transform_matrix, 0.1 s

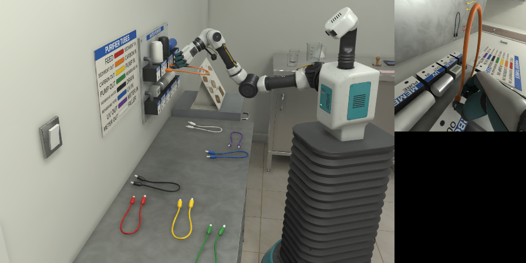R 637 -479 1190, 77 -44 -46, 35 90 -26, 1, tips 18 36 123, 16 59 124, 6 45 63, -10 43 56, -22 41 51. Base. Camera 983 1389 1668, -22 -89 -40, -97 24 0
matrix: -0.531 0.354 0.770 0.637 -0.040 0.897 -0.439 -0.479 -0.846 -0.264 -0.462 1.190; gripper: 0.001; thumb: 0.018 0.036 0.123; index: 0.016 0.059 0.124; middle: 0.006 0.045 0.063; ring: -0.010 0.043 0.056; little: -0.022 0.041 0.051
base: 0.000 0.000 0.000

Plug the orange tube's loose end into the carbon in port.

matrix: -0.530 0.359 0.769 0.643 -0.039 0.895 -0.444 -0.485 -0.847 -0.265 -0.460 1.189; gripper: 0.000; thumb: 0.018 0.068 0.107; index: 0.023 0.025 0.104; ring: -0.010 0.044 0.056; little: -0.021 0.041 0.051
